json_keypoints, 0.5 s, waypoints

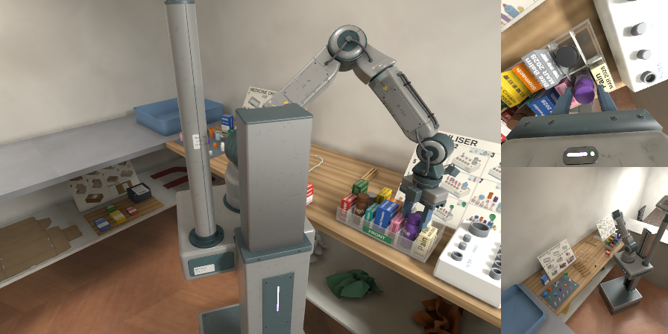R -123 -445 906, 0 0 -100, -99 -13 0, 47. Base. Camera -677 177 1450, 86 -21 -46, -25 -97 -2
{"arm": {"points": [-122.6, -444.7, 1025.9, -89.9, -440.4, 905.8, -156.1, -449.1, 906.0]}, "base": [0.0, 0.0, 0.000]}

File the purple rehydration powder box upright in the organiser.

{"arm": {"points": [-124.5, -444.8, 1045.9, -91.5, -440.7, 925.8, -157.6, -449.9, 925.9]}, "base": [-0.2, -0.1, 0.000]}
